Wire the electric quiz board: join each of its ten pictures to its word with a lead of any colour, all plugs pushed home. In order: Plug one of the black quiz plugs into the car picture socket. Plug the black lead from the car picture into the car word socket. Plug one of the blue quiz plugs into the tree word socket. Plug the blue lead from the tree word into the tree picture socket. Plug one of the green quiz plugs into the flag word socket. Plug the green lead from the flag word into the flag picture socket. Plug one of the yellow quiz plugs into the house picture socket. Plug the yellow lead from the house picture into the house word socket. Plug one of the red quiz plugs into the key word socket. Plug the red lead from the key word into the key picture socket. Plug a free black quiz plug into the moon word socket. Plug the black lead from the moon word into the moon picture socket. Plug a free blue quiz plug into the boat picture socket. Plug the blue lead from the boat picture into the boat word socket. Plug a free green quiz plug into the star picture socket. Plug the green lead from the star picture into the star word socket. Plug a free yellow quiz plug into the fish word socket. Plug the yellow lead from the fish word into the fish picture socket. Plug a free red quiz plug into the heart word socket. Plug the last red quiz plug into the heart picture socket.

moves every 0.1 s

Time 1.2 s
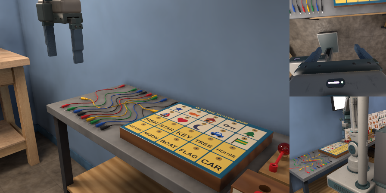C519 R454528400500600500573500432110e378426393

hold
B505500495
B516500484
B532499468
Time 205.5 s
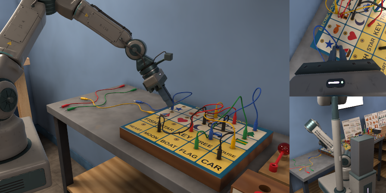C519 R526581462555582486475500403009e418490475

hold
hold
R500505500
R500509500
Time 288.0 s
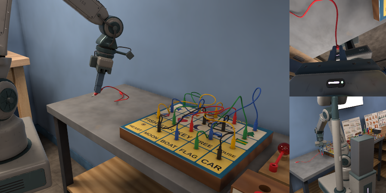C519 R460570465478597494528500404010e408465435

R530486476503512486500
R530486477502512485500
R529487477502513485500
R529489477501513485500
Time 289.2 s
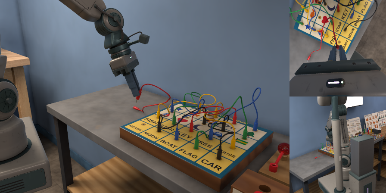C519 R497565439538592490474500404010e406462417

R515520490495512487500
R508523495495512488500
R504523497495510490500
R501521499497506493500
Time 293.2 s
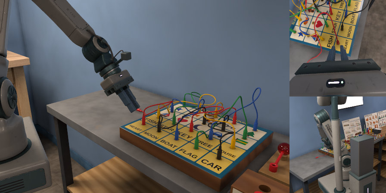C519 R494575440554580475458500409016e398470450

R494466502507500514500e513472410
R497464500508500515500
R497462501508500516500
R498461500508500516500
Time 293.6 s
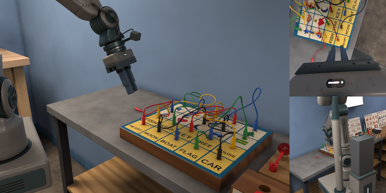C519 R492560441535593484458500409016e404462415

R499465500507500515500
R499472500505500512500
R499481502503500508500
hold
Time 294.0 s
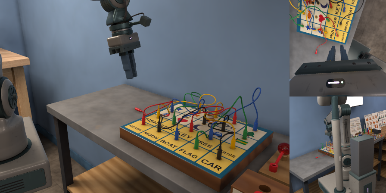C519 R492550441520597490458500409016e406461410

R500498500
hold
hold
R500503503501501503508
R501505508503502505500
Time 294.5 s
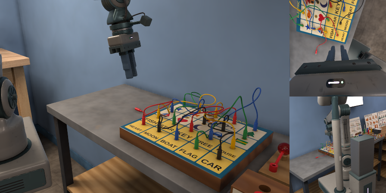C519 R492550441518598491458500409024e405462415

R503508517504503507500
R504512520506504510500
R505518523508505513500
R504520525509505515500
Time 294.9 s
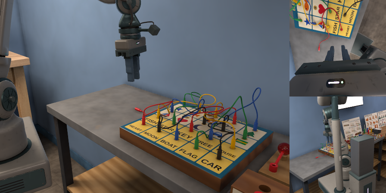C519 R493555449504600498453500412024e409466438

R504521525509506515500
R504521525510506515500
R504521526510506514500
R505520525510506514500
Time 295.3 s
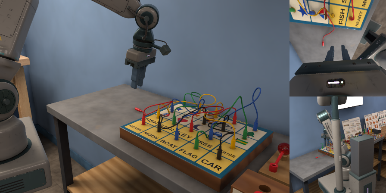C519 R495564460483598511445500416024e423474450

R505520525511505514500
R505521524511505513500
R505521524511506513500
R504520524511506513500
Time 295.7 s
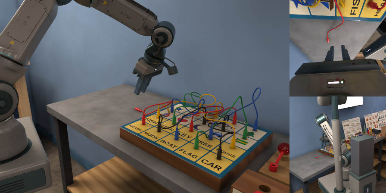C519 R496574470465590527439500421024e438483456

R504521523512506513500
R504521521512506513500
R504521518511505511500
R504520515509505509500
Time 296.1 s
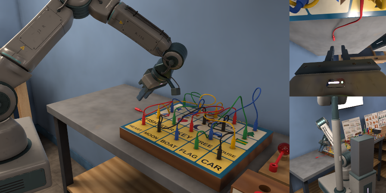C519 R498583479452576544433500426024e450493457

R503515512507504506500
R502510508504502504500
hold
hold
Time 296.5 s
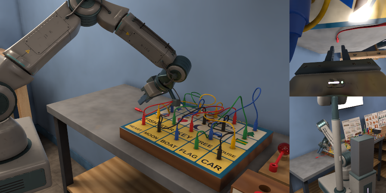C519 R499588483448570550430500428024e456498457

R500500500
hold
R500501500
R497503502
R494507505501501500500
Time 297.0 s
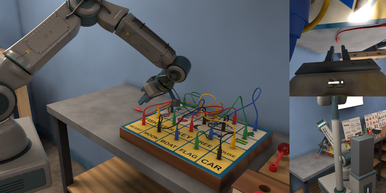C519 R498588483449570550430500428024e455498457

R490513509e497503508
R488517511500501500500e496505511
R491518510499501500500
R495515505500502500500
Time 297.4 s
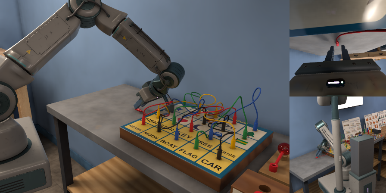C519 R494595487449570551429500430024e454500461

R498511501
R499507501
R500504500
hold
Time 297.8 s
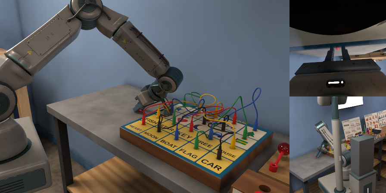C519 R493598487450569552428500430024e455501461

hold
R500502500499500500476
hold
hold
